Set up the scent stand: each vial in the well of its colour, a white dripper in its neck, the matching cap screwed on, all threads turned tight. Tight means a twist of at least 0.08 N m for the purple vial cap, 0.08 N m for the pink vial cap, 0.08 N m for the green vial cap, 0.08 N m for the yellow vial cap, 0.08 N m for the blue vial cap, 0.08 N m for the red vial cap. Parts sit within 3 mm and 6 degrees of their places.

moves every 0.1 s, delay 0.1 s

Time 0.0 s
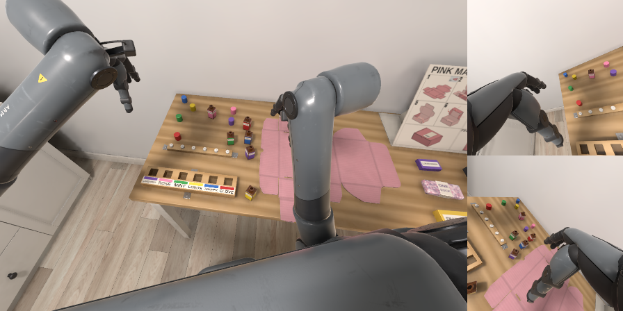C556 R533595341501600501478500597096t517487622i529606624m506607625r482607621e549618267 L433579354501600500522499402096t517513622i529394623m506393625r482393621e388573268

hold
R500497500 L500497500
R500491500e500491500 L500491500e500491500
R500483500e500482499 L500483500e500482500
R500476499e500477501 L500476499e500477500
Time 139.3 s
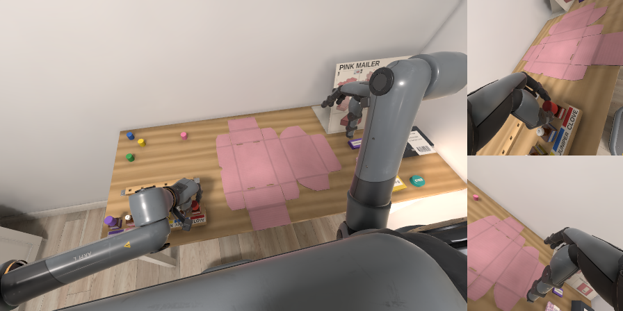C556 R571594350501600500478500597096t517487622i529606623m506607625r482607621e571615271 L466651307498600493462493408010t517472623i525437625m506455564r486457556e384587238

hold
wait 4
L500500500500514500500
L500501501500530500500t505482494i498519492
L501501501500542500500
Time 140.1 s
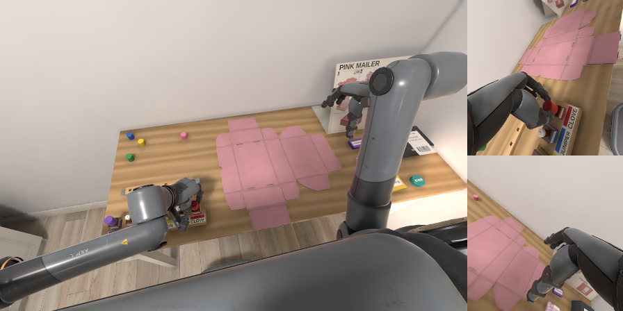C556 R571594350501600500478500597096t517487622i529606623m506607625r482607621e571615271 L466651307497600493449493414010t517472623i525437625m506455564r486457556e383585239

L502501501500548500500
L502501500500550500500
L501500500499549500500
L500501500499548500500
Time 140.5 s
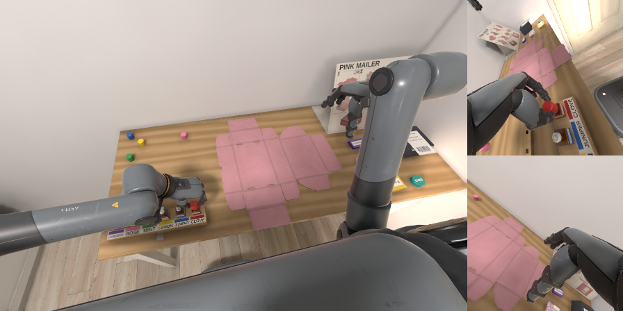C556 R571594349501600500478500597096t517487622i529606623m506607625r482607621e571615271 L467652308493600497406493467010t518473623i525437624m506455564r486457557e379568254

L501501500499547500500
L501500499499549500500
L501500498499551500500
L501500498499555500500
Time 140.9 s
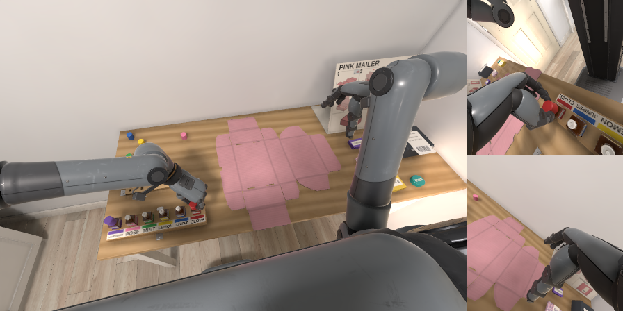C556 R571594350501600500478500597096t517487622i529606623m506607625r482607621e571615271 L467652307493600502407493536010t518473623i525437624m506455564r486457557e385559272

L501500498499556500500
L501500498500557501500
L501500498500557501500e534501529
L500500498500557501500
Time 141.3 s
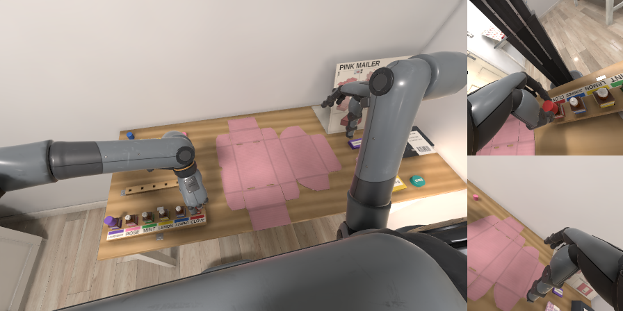C556 R571594349501600500478500597096t517487622i529606623m506607625r482607621e571615271 L468652306497600506464493593010t518473623i525437624m506455564r486457557e397562284

L499500498500557501500t502481495i498518493
L499500498500557501500e528494519
L499500499500557501500
L498500500500557501500
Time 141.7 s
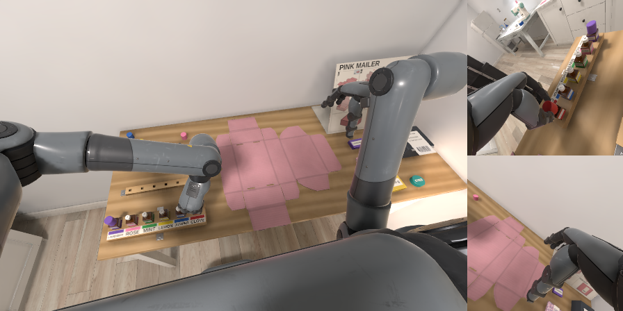C556 R571594349501600500478500597096t517487622i529606623m506607625r482607621e571615271 L467652306503600506545493589010t517473623i525437624m506455564r486457557e409560293

L498500499500556501500e515487510
L499500499500549500500
L499500500500540500500t504483495i499516494
L499500500500526500500t502492498i499508498
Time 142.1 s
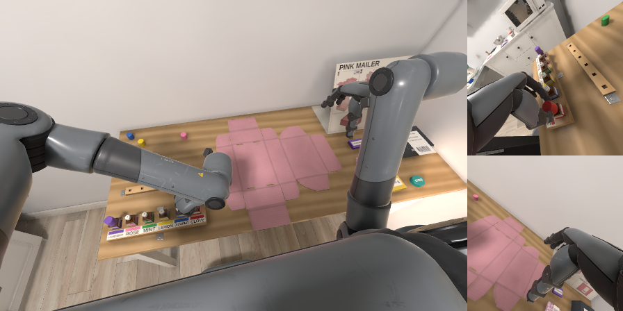C556 R571594350501600500478500597096t517487622i529606623m506607625r482607621e571615271 L467652306506600502595494532010t516472623i525437624m506455564r486457557e416555298

Lt500501500i500499500
L500498500501492500500
L501494500501476500500t500502500i500499500
L501492500500461500500t500502500i500499500
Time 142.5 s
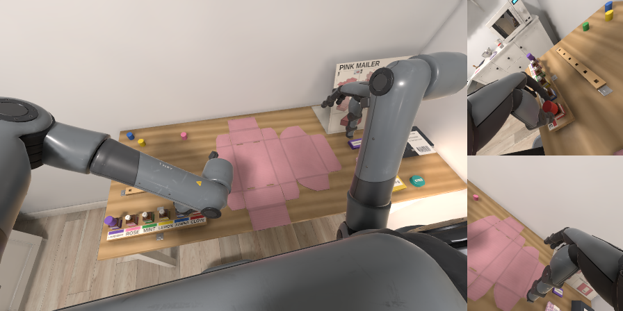C556 R571594349501600500478500597096t517487622i529606623m506607625r482607621e571615271 L467651306506600503596493526013t516474623i525435625m506455564r486457557e416554298

L502493501500451499500t500504500i500497500
L502496501500447499500t500503500e486507492
L502498501500446499500t500502500e483506490
L502499501500445499500i500498500m500501503r500501503
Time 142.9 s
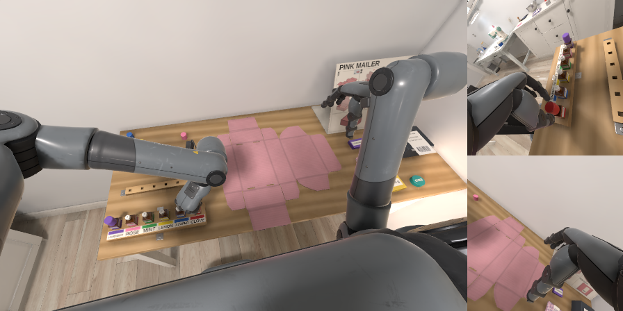C556 R571594349501600500478500597096t517487622i529606623m506607625r482607621e571615271 L468649306503600507555493583018t516477623i525432625m506455564r486457557e412557295

L501500502500445499500m500500506r500502506
L500500502500446499500i500498500m500500506r500503507e475504482
L500500502500446499500m500500506r500502506
L499500502500446499500m500500505r500501504e471498476
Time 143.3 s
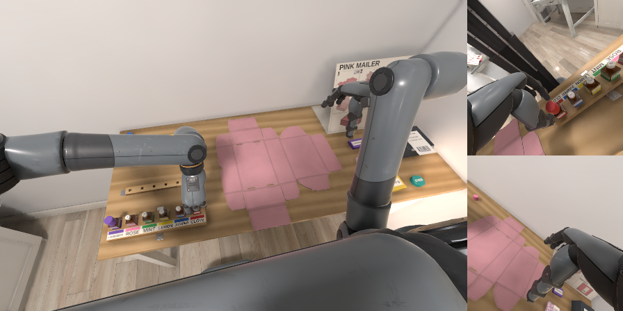C556 R571594349501600500478500597096t517487622i529606623m506607625r482607621e571615271 L468648307497600507477492597019t516478623i526431625m506455569r487459563e402560288

L499500501500446500500m500501505r500500503
L499500501501446500500
L498500501501446499500e473494469
L497500501501446499500
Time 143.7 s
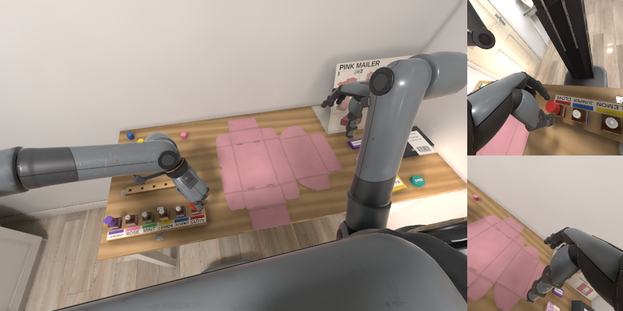C556 R571594349500600500478500597096t517487622i529606623m506607625r482607621e571615271 L467648308492600503413491549018t516478623i526430625m506456575r487460566e389559277

L498500500501448500500e478508462
L500500499501449500500e481529452
L499500499501450500500
L498500498501449500500
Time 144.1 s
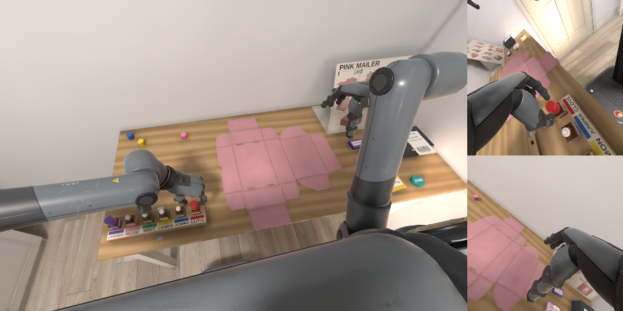C556 R571594349500600500478500597096t517487622i529606623m506607625r482607621e571615271 L466649308491600496404490475018t516478623i526430625m506456575r487460566e380562261

L499499498502447500500
L500500499502446500500
L500500499502445500500
L499501498501445501500
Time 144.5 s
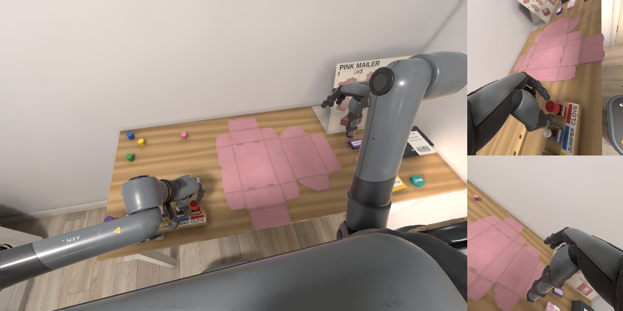C556 R571594350501600500478500597096t517487622i529606623m506607625r482607621e571615271 L466649307496599491450490414018t516478623i526430625m506456575r487460566e380579243

L499503498501445501500
L500506498501445501500e542548490
L501507498500445501500e548544495
L502505498500448501500t501495500i500505500e551539498
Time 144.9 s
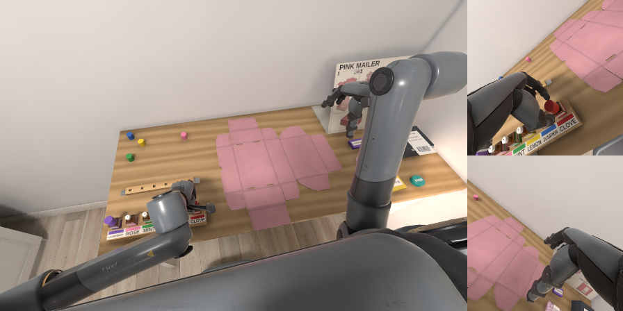C556 R571594350501600500478500597096t517487622i529606623m506607625r482607621e571615271 L466651307504599490528489405018t516478623i526430625m506456575r487460566e394599235

L502501498500457502500e546530499
L502499498500471502500
L501499499500486501500t500496500i500505500
Lt500498499i500503499
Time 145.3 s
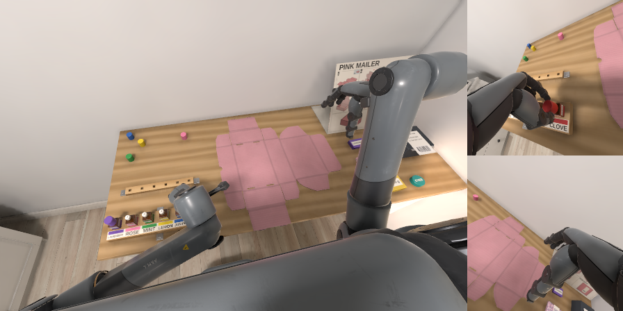C556 R571594349501600500478500597096t517487622i529606623m506607625r482607621e571615271 L466652306508599493574489434012t517474623i525434625m506456575r487460566e412612234

Lt501491498i499510497m500500498r500500498
Lt502484495i499516494m500500497r500500497
Lt502482495i498518494
Lt503482495m500500497r500500497
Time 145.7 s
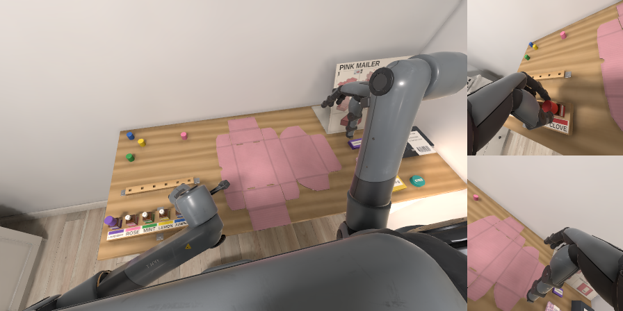C556 R571594349501600500478500597096t517487622i529606623m506607625r482607621e571615271 L466652306508599493575490434010t516472623i525436624m506456573r487460564e413613234

Lm500500497r500500497
Li499518493m500500497
L500499499m500500497r500500497
hold
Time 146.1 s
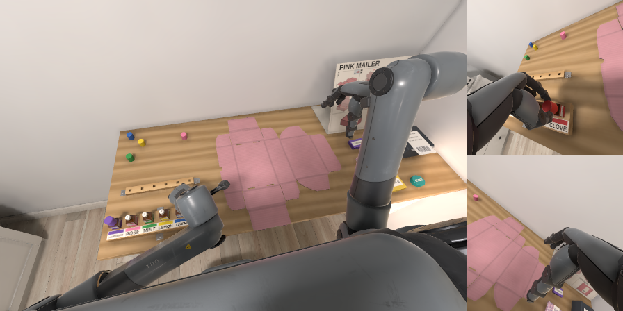C556 R571594349501600500478500597096t517487622i529606623m506607625r482607621e571615271 L466652306508599493575490434009t515472623i525436625m506456569r487460561e413613234

Lt504482495m500500497r500499497
hold
Lm500500497r500499498
L500500499500501500500
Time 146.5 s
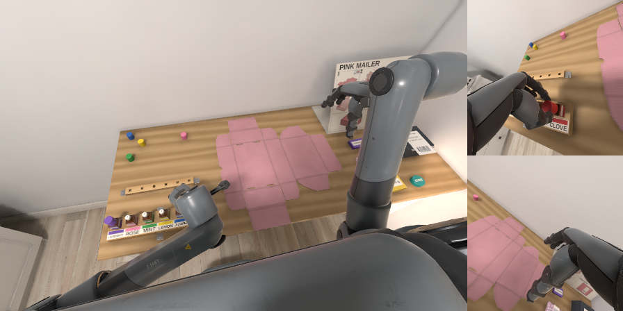C556 R571594349501600500478500597096t517487622i529606623m506607625r482607621e571615271 L466652306508599493575490434009t515472623i525436624m506456566r487459558e413613234

L500500500500513500500
L500500501500529500500m500499498r500499499e468483502
L500500502500544500500
L499500502500554500500
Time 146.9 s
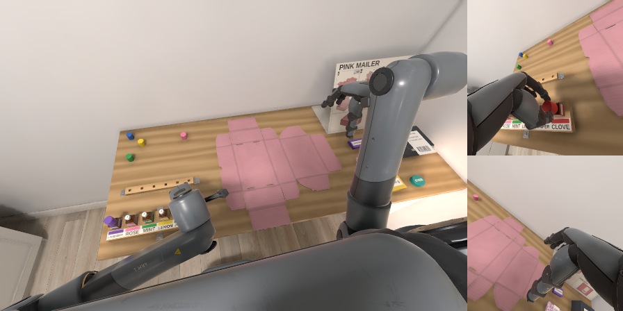C556 R571594349500600500478500597096t517487622i529606623m506607625r482607621e571615271 L466652306505600492553490416010t515472623i525436624m506456564r487458557e407609234

L500499502500558499500e450453507
L501499501499559499500
L501499501499560500500
L502499502500559499500e473448528
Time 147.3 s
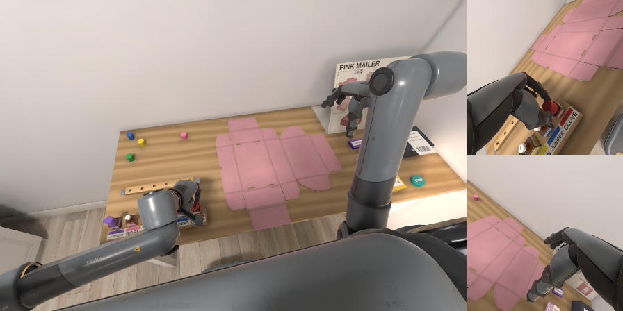C556 R571594350501600500478500597096t517487622i529606623m506607625r482607621e571615271 L466652307497599490471490405010t515472623i525436624m506455563r486458556e387592237

L501499502500557499500
L501499502499555499500
L501499501499552499500
L501499501500549500500
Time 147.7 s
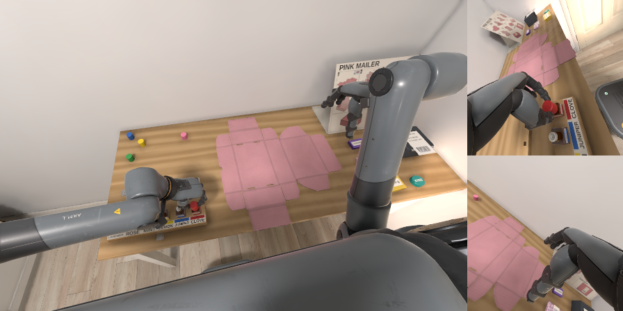C556 R571594350501600500478500597096t517487622i529606623m506607625r482607621e571615271 L467652307491600496410490458010t515472623i525436624m506455563r486458556e379571252

L502499500500549500500
L502499500499550500500t505482495
L502499499499553500500
L502499499499556501500
